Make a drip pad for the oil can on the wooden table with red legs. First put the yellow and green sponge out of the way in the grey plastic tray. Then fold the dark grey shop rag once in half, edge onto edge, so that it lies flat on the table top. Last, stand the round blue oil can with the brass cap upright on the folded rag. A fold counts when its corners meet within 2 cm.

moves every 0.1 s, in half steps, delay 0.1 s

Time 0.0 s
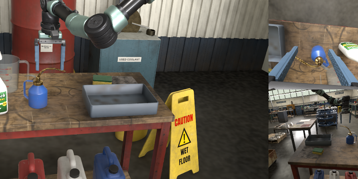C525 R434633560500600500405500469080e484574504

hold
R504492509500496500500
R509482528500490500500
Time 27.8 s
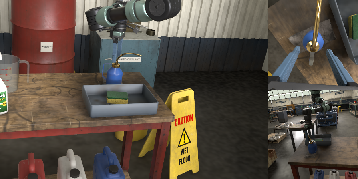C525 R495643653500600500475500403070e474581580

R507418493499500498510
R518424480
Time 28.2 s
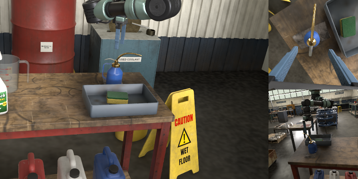C525 R500628647500600500475500403080e471576579

R543478450e482480481
R533486460e484480484
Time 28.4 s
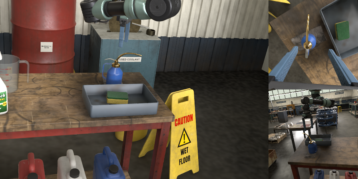C525 R504626643500600500475500403080e469574577

R520492476e493490493
R508498490
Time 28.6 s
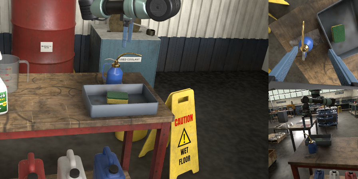C525 R506625640500600500475500403080e468573576

hold
hold
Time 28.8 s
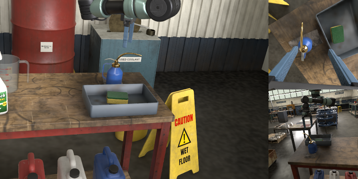C525 R506625639500600500475500403080e467573576

hold
hold
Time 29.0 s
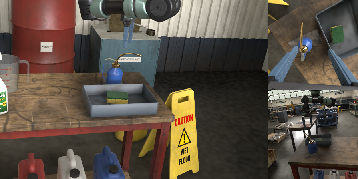C525 R506625639500600500475500403080e467573576

hold
hold
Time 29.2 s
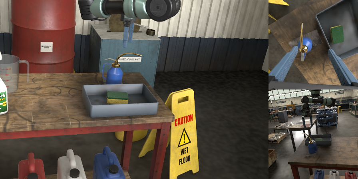C525 R506625639500600500475500403080e468573576

hold
hold
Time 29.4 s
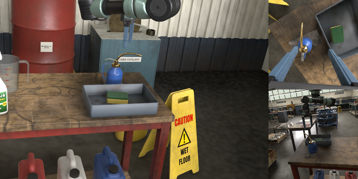C525 R506625639500600500475500403080e468573576

done
